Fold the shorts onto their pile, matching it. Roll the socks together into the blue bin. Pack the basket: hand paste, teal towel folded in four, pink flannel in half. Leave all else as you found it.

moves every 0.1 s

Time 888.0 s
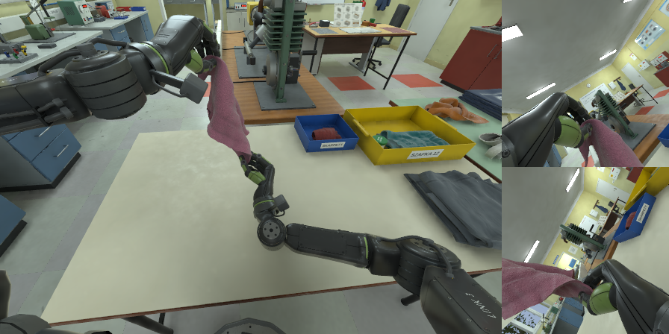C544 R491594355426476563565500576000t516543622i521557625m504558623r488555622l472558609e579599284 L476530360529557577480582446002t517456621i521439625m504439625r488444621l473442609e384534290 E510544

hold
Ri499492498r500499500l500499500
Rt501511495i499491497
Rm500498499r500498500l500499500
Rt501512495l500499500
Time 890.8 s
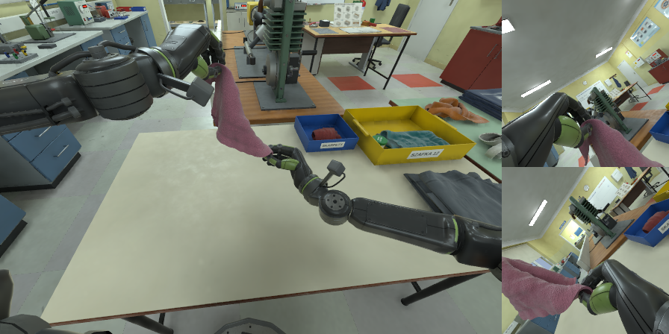C544 R507589354405502532532498595000t516543622i521557625m504556624r488553622l472556609e606578278 L478534360528562573478579443002t517456621i521439625m504439625r488444621l473442609e385534291 E510544

R516487501497488492500 L501506499
R515487502497487491500 L501507499499501501500
R513486502497487491500 L501507499498501501500
R512485501497488491500 L500507499497501501500
R511483501500490489500 L500508499497501501500
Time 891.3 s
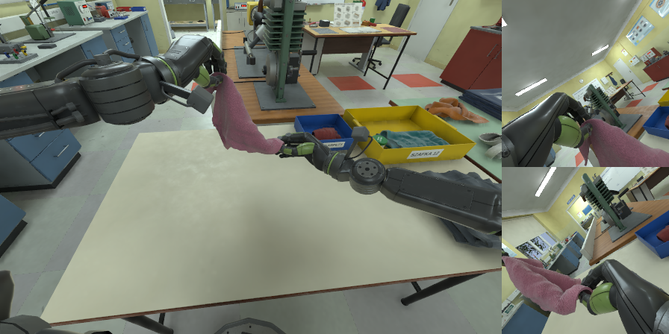C544 R515583355402519510510500600000t516543622i521557625m504556623r488553622l472556609e613563275 L478539360529565570475576440002t517456621i521439625m504439625r488444621l473442609e384535291 E510544

R510481502502492488500 L499508499496501502500
R509479503503493487500 L499509500496501502500m501505499
R507476503504493487500 L498510500496501502500
R506475504504493488500e497477502 L498512500495501502500t500491496
R505474504503493488500e496480502 L497512500496501502500i500510497r500501500
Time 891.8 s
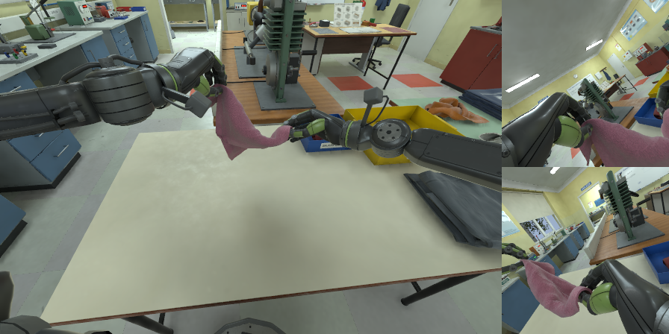C544 R519572357409541499495493600000t516543622i521557625m504556623r488553622l472556609e613547275 L477545360528572564471570434002t517456622i521439625m504440625r488444621l473442609e384536291 E510544

R505473505503493489500e494481504 L497512500496501502500
R504473505503494490500e493481504 L497511500496500502500
R502474504503494490500 L497511500496500501500t499490496
R502477503502495491500 L498510499497501501500i499510497
R501485502501497495500 L498506499
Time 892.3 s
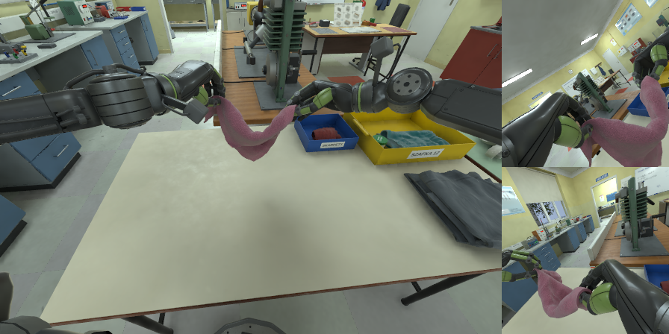C544 R521559360418557492483490598000t516543622i521557625m504556623r488553622l472556609e609537277 L476551360526576559469565430002t518457622i521439625m504440625r488445621l473442609e383537290 E510544

R501494500
L501499499m500505498l500501500
R500499498501500500500
Lt499489496
hold
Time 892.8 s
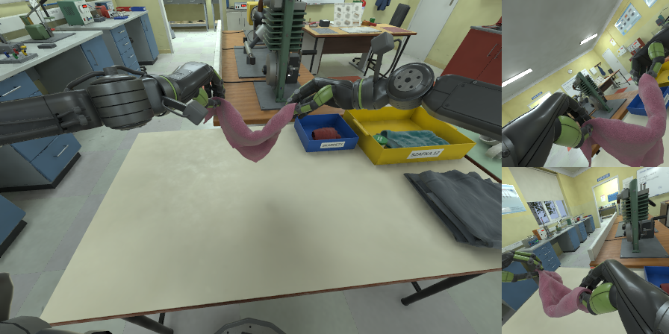C544 R521559360419558492483490598000t516543622i521557625m504556623r488553622l472556609e609536278 L476552360526576559469565430002t517457622i521439625m504441625r488445621l473443609e382538290 E510544

hold
R501499499 Lr500501500
hold
Li500511496
hold
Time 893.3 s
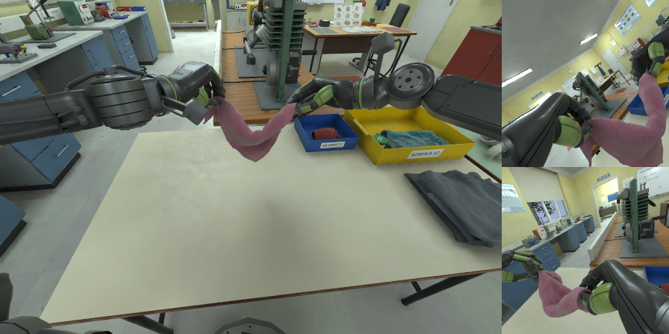C544 R522559360419557492483490598000t516543622i521557625m504556623r488553622l472556609e609537278 L476552360526576559469565430002t518457622i521439626m504441625r488445621l473443609e382538290 E510544

R500499499
hold
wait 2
R498491500503500496500 L501501499499500501500e502496501
R496483501506500491500 L502504500498500501500e503495502
R494478501508501489500 L502506500497500501500
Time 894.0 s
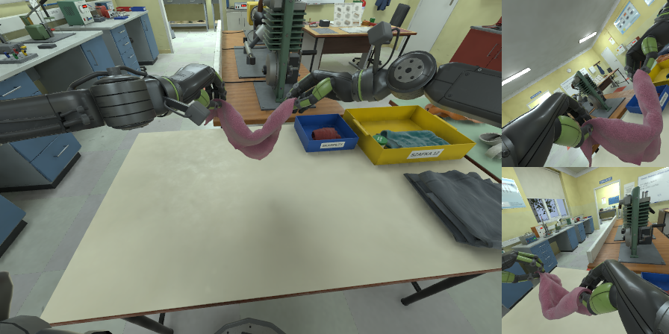C544 R521555361424564495482486597000t516543622i521557625m504556623r488553622l472556609e607532278 L476553361526578557468563429002t518457622i522440625m504441625r488446621l473443609e383537290 E510544

R493477501508501487500 L502507500497500502500
R492475501509501486500 L502507501497500502500
R493474501509501486500 L503507501497500501500t499488495
R493474501509500486500 L504508501497500501500
R493474501510500486500 L504508501497500502500
